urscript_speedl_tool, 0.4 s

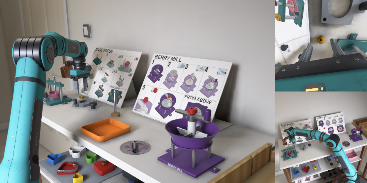R -321 394 1538, 0 100 0, -52 0 -85, 56. Camera 444, -1 26 97, 100 2 0

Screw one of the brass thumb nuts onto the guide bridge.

speedl(in_tool([0.002, -0.001, 0.011, 0.00, 0.00, -0.03]), a=5)
rq_move(125)
